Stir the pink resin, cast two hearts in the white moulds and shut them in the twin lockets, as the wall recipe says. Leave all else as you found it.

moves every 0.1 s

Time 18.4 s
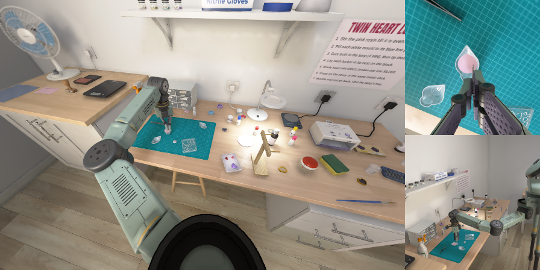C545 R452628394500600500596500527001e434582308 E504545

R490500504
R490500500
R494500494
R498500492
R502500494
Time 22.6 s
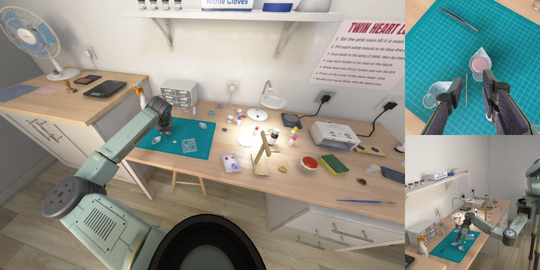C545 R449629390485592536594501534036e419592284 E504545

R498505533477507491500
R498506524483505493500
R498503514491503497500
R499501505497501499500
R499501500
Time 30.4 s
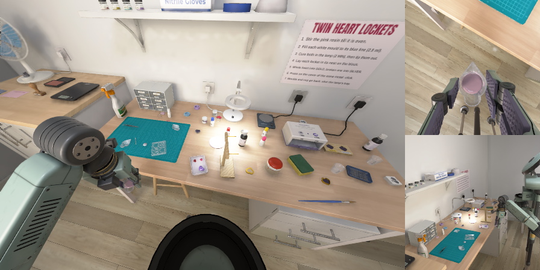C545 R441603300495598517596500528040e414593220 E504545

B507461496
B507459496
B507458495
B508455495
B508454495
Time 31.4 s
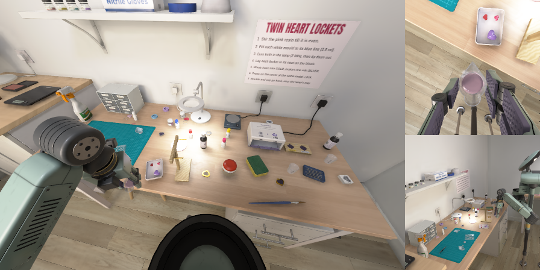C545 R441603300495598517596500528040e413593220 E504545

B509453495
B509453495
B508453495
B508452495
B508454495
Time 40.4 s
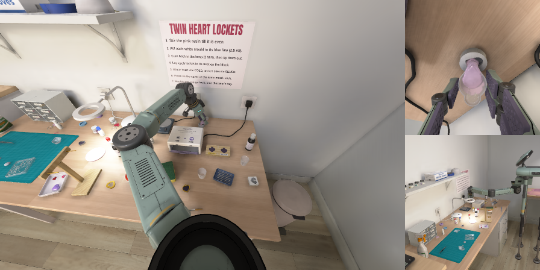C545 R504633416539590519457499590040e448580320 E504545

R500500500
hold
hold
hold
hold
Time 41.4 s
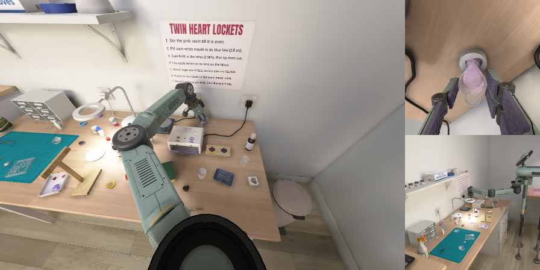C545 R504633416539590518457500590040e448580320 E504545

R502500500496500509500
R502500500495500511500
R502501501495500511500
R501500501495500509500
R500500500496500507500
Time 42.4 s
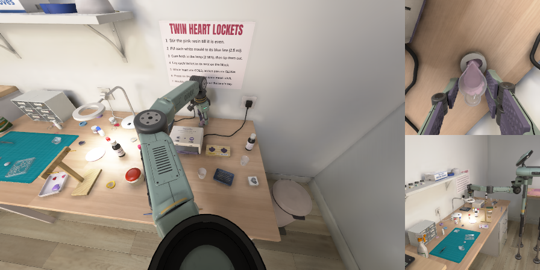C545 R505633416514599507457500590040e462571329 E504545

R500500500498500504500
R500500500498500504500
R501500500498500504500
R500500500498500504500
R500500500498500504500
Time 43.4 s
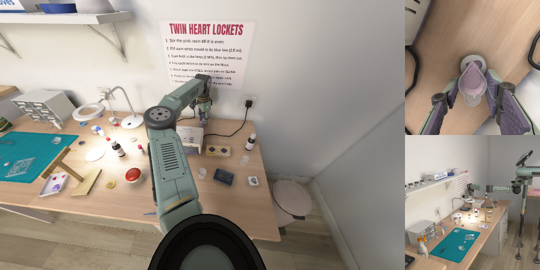C545 R505633417505600502457500590040e468570331 E504545

hold
hold
hold
hold
R501500501496500507500
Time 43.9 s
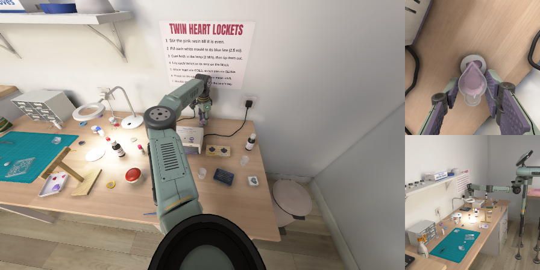C545 R505633417504600502457500590040e468570331 E504545

R502499501493501513500
R505490499493501515500
R505481494495502513500
R512482480497507507500
R520490466499513503500
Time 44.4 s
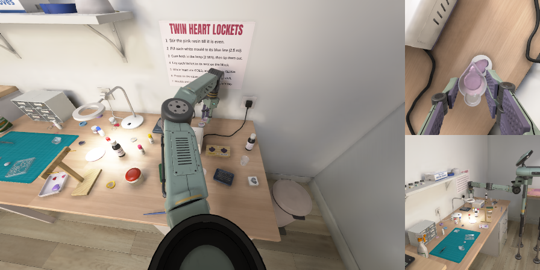C545 R509627411484599494464499593040e480565334 E504545

R524497456499516501500
R527498451499517500500
R529498449499517499500
R529498449499518499500
R528498450498518499500
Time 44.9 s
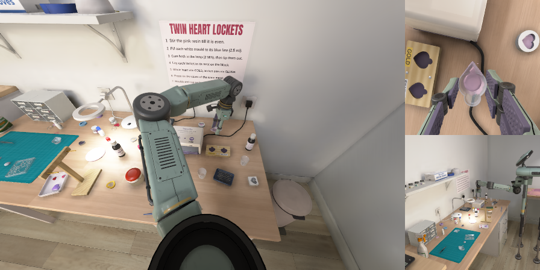C545 R523626386482598500495499600040e466557328 E504545

R528498450498518499500
R529498449499518499500
R529497450499517500500
R529497450499517500500
R529498450499518500500
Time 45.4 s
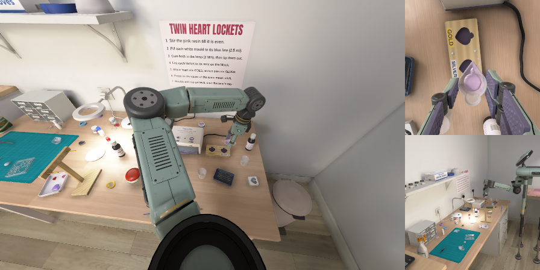C545 R537624360483598506527499596040e463553325 E504545

R529498449499518499500
R529498450499518499500e510498504
R529497450499518499500e514499506
R529498449499518500500e518497507
R528498450499518500500e523497508
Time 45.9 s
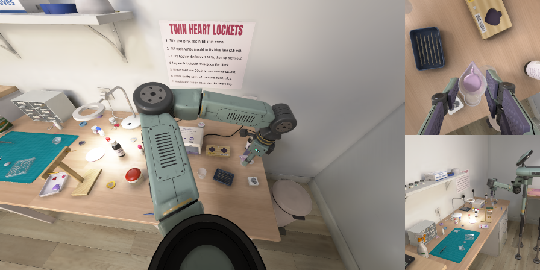C545 R552623333485598511556499583040e470550327 E504545

R528498450499518500500
R527501452499517500500
R526508455499516500500
R519518467499512500500
R509526484
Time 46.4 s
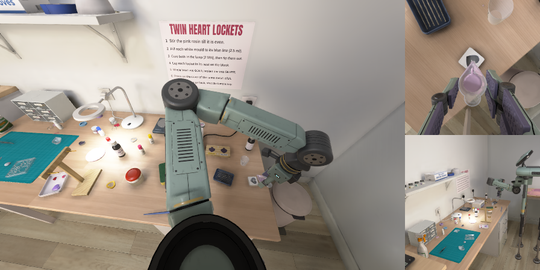C545 R563628312488598514576501564040e486550332 E504545

R502522496499501499500
hold
hold
hold
R500500500
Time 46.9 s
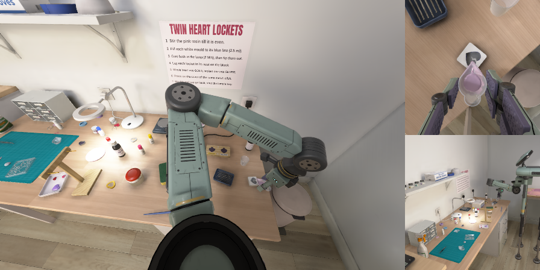C545 R564632311489599513577500564040e487553333 E504545

hold
hold
R494502505497500497500
R488503509493500493500
R489503508488500490500
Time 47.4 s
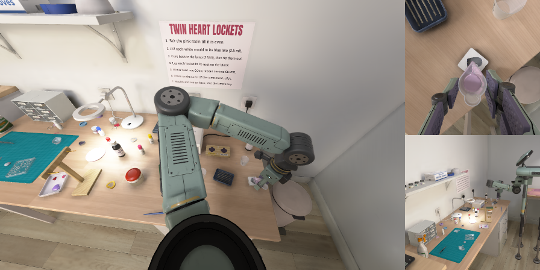C545 R561633314495600506577500564040e480555332 E504545

R495501503486500489500
R499500502486500488500
R498500502486500487500
R498500503487500488500e469535490
R498500503487500489500
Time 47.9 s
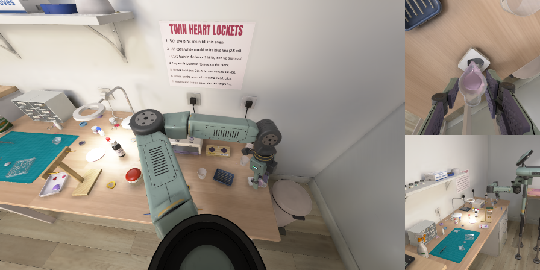C545 R560633315516597481577500564040e460571328 E504545

R498500502488500490500
R498500502490500491500
R499499502492500493500
R499499502493500494500
R499499501495500496500
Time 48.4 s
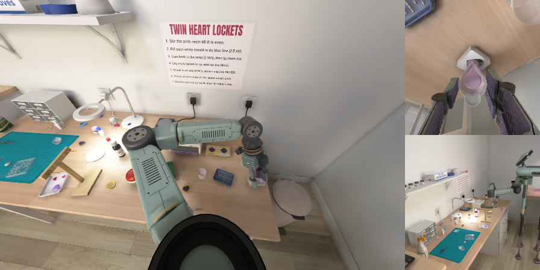C545 R559633316529590466577500564040e452583323 E504545

R499499500496500497500
R499499500497500498500
R499500501497500498500
R499500501498500498500
R500500500498500498500
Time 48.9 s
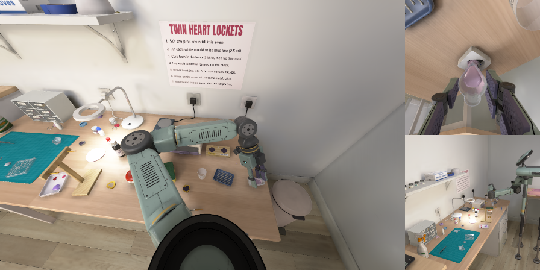C545 R558633316533586461577500564040e450587321 E504545

R500499500498500498500
R500499501498500498500
R499499501498500498500
R500499501497500498500
R500500500497500498500
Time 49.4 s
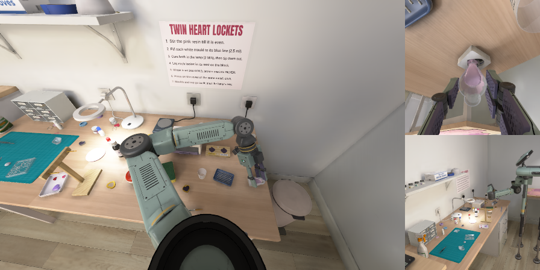C545 R558632317536583457577500564040e449589320 E504545

R500500500497500498500
R499499500497500497500
R499499501497500497500
R499499501497500497500
R500500500497500498500
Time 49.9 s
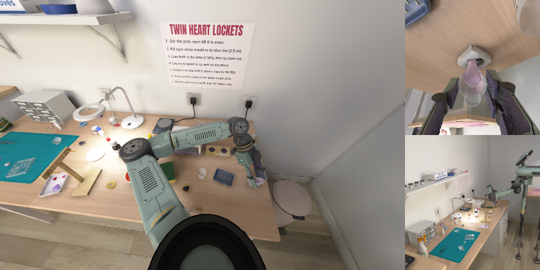C545 R558632317540578453577500564040e447593319 E504545

R500500500497500498500
R500499501497500497500
R499499501497500497500
R499499501496500497500
R499500501496500497500
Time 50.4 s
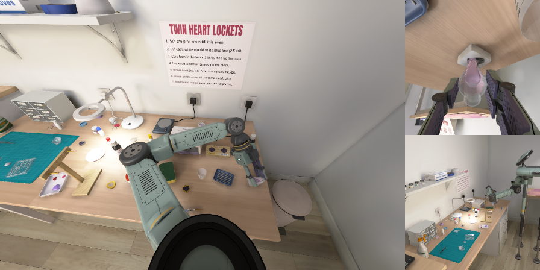C545 R558632317544574449577500564040e447597317 E504545

R499500501496500497500
R500499500497500497500
R500499500497500497500
R499500501497500497500
R499500501496500497500
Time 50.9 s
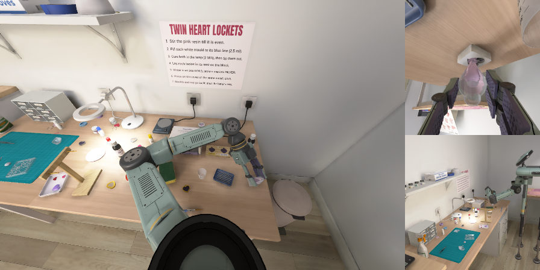C545 R557632318548567444577499564040e446601315 E504545

R500499501496500497500
R500500501497500497500
R499500501498500498500
R499500500498500499500
R499499500499500499500
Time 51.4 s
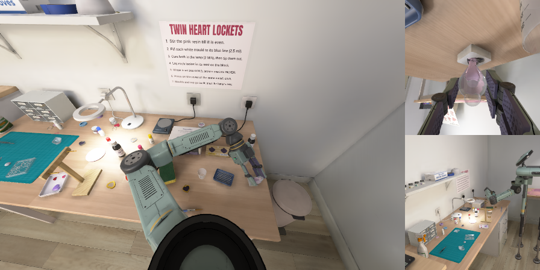C545 R557631318550562440577500564040e446604314 E504545

R500500500499500499500
hold
hold
hold
R499500501499500499500
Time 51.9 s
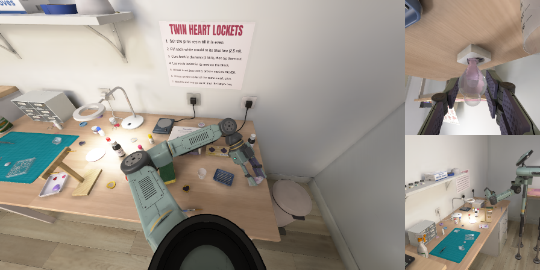C545 R557631318551562440577499564040e446604314 E504545

hold
hold
hold
hold
hold
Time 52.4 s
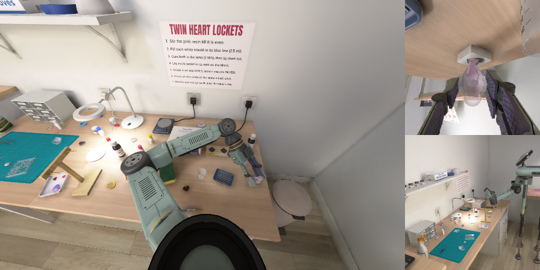C545 R557631318551561439577499564040e446605314 E504545

R501500499502500502500
R502500498506500505500
R502501497510500508500
R502502497512500510500
R503502497513500511500
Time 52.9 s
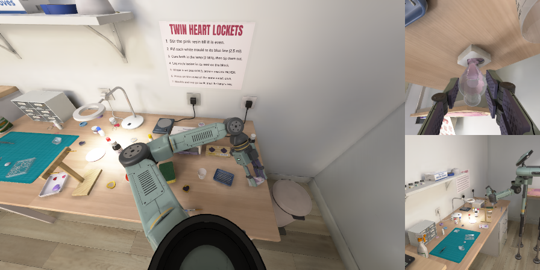C545 R558632317543575450577499564040e446597317 E504545

R503503497514500512500
R502503498514500512500e511472513
R502503497513500511500
R502502498512500510500
R502501498511500509500
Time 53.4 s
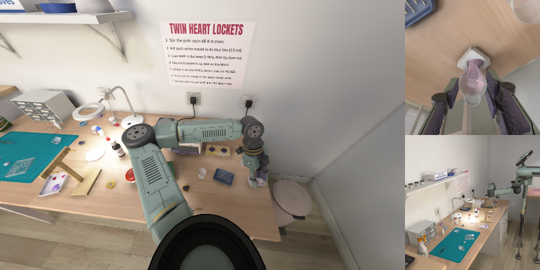C545 R559633316526592470577499564040e452581323 E504545

R501501498510500509500
R501501499509500508500
R501500500507500507500
R500500500506500505500
R500500500505500504500
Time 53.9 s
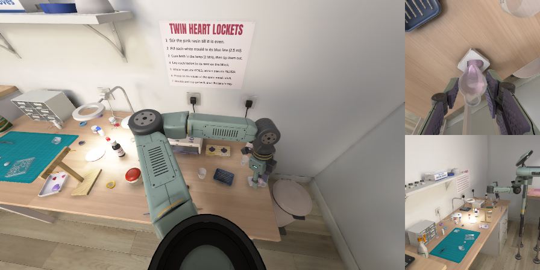C545 R559633315514598483577500564040e460570327 E504545

R500500500504500503500
R500500499503500503500
R500500499503500503500
R500500500504500503500
R500500500504500503500
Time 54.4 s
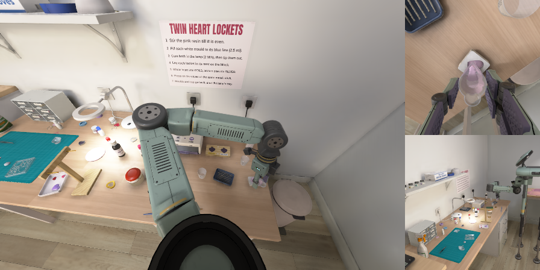C545 R559633315509599490577499564040e463566329 E504545

R500500500503500503500
R500500500503500503500
R500500500504500503500
R500500500504500503500
hold
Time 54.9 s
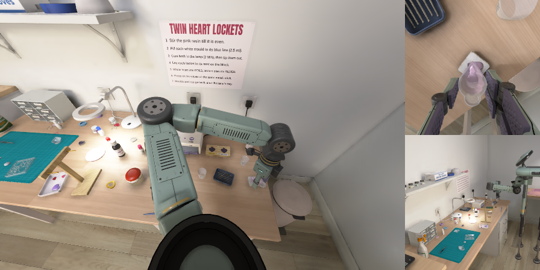C545 R559633315504600496577500564040e468562330 E504545

hold
R500500500
hold
hold
hold
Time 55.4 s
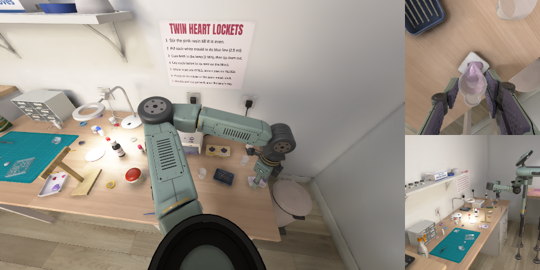C545 R559633315504600496577500564040e468561330 E504545

hold
hold
hold
R501500499504500504500
R501499499509500508500
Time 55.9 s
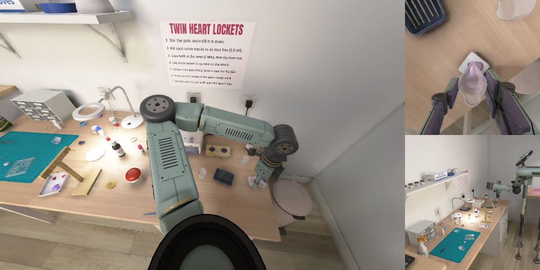C545 R560633315500600500577500564040e470560330 E504545

R501497499512500511500
R501491499511500510500
R501477499507501506500
R500465500503503502500
R500465500501508501500
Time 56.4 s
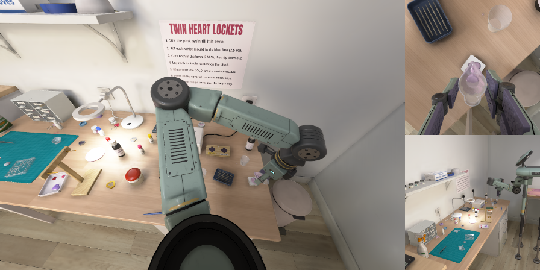C545 R560622315490598514579500562040e481548330 E504545

R500473500500512501500
R500485500500509500500
hold
hold
hold
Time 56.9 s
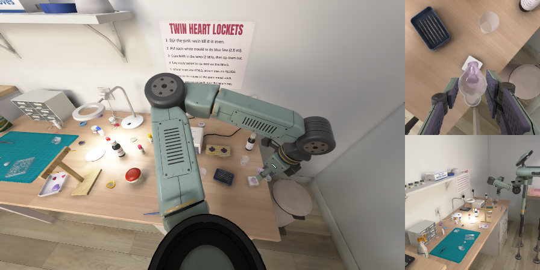C545 R560617314491598515584500554040e479545328 E504545

hold
hold
B500502500
B499504500
B499508500
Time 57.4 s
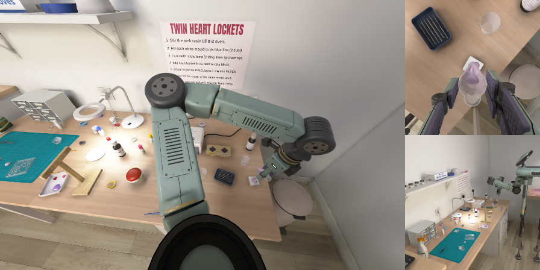C545 R560617314491598515584500554040e479545328 E504545

B498512500
B498516500
B497519500
B496521500
B496524499
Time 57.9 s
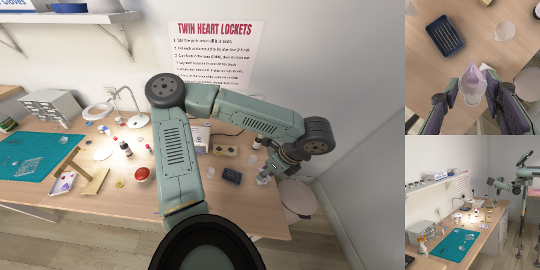C545 R560617314491598515584500554040e480545329 E504545

B496527499
B495531499
B494534500
B494536500
B494538500
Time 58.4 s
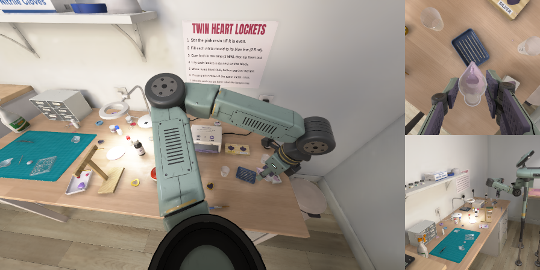C545 R560617314491598515584500554040e481545329 E504545

B494539499
B494542499
B493543499
B493544500
B493545500
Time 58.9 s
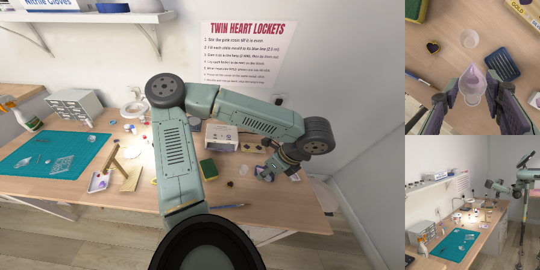C545 R560617314491598515584500554040e481545329 E504545

B493546500
B493546499
B493546499
B492546499
B492545500
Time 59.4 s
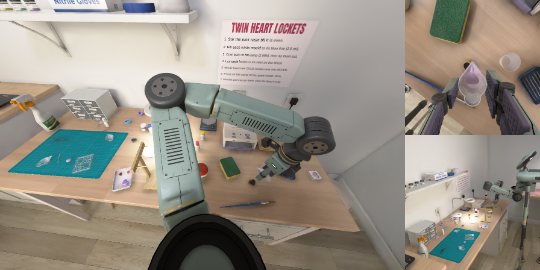C545 R560617314491598515584500554040e481545329 E504545

R500500500 B493545500
B493545499
B493543499
B493542499
B494539500
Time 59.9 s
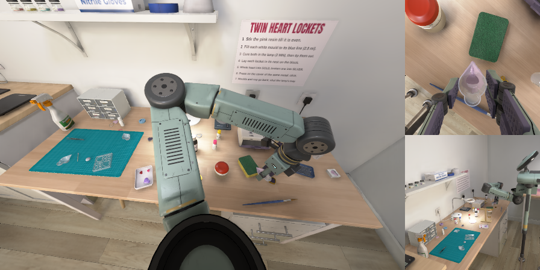C545 R560617315491598515584500554040e481545329 E504545

B494538500
B495535500
B495533499
B495530499
B495528499
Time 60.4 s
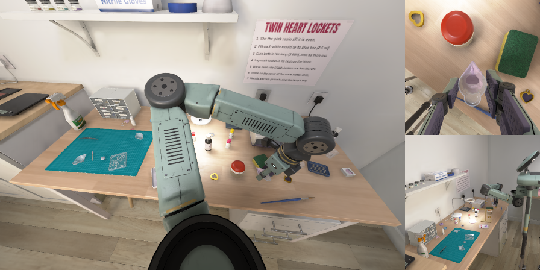C545 R560617314491598515584500554040e480545328 E504545

B496525500
B497521500
B497519500
B498515500
B498512500
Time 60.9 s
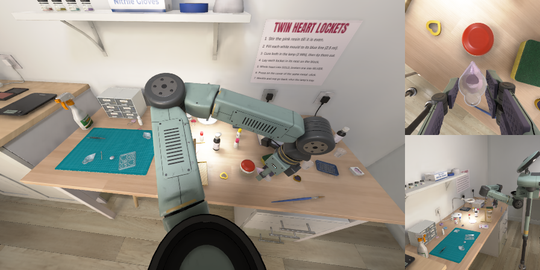C545 R560617315491598515584500554040e479545329 E504545

B499508500
hold
hold
hold
R490491491500505500500e489511501
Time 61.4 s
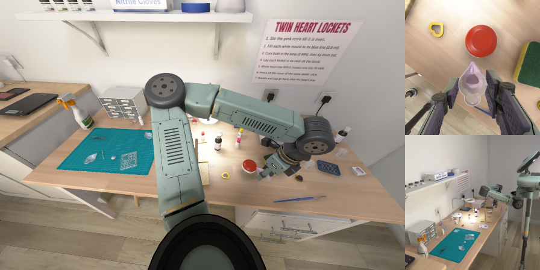C545 R560617314491598515584500554040e478545328 E504545

R479480483500509500500e479515499
R477464482500510500500
R482453486500508501500
R485445493
R483448502
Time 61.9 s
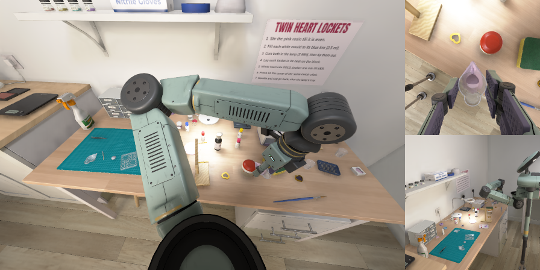C545 R549595308493598517591499541040e468544324 E504545

R469462511
R454481516
R446496518e443514468
R443503520e440507454
R443505519500500501500e444505447
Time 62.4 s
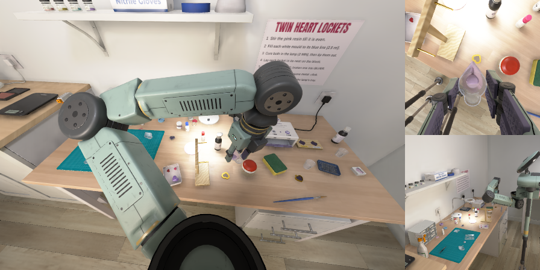C545 R527588315493598516591499541040e443547309 E504545

R444505519e451504444
R445505519e459501441
R443505519e465501439
R444505518e473506446
R443505519e478512453
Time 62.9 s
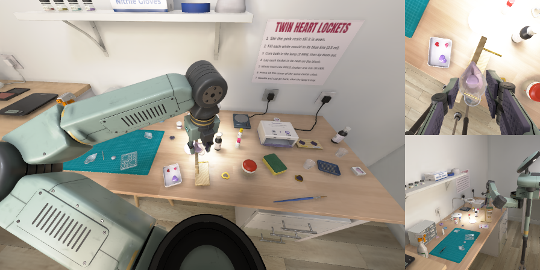C545 R495591327493598516591500541040e422549279 E504545

R443505520e483508455
R444505520e488507462
R444504519e490511469
R445505519e495503472
R445505519e497499475
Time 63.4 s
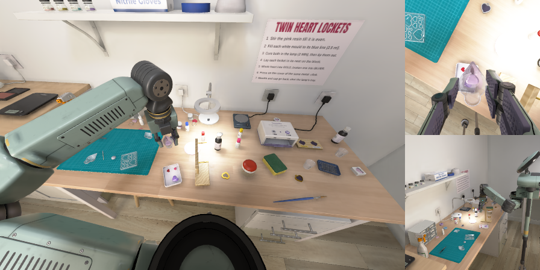C545 R465594337493599516591500541040e415554260 E504545

R444505519
R444505520
R444506520
R445505520
R444505520
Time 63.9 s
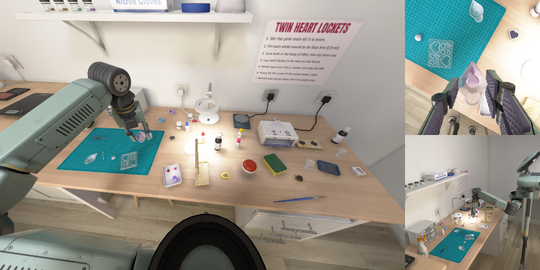C545 R435596347493599516591499541040e413559254 E504545

R444505521
R445505521
R444505520
R445505520
R445505521
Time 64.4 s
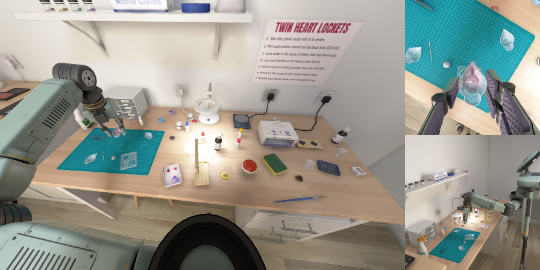C545 R406599357494599516591499541040e413562259 E504545

R446505521
R444506521
R446509521
R451520519
R459532517
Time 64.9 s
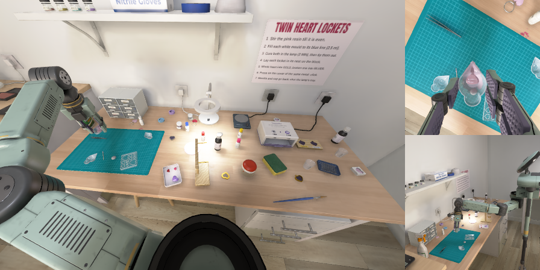C545 R380604366494599516591499541040e416564274 E504545

R472546512
R487554508
R496557505
R500553503
R502540502
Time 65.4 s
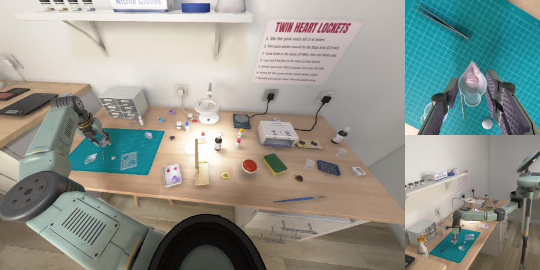C545 R372633369493598516591500541040e416577279 E504545

R502526501
R501510501
R500503500
hold
hold
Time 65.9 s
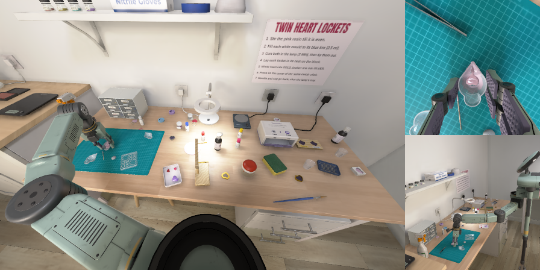C545 R372637370493598516591500541040e416580278 E504545

R500500500500500500511
hold
hold
hold
hold
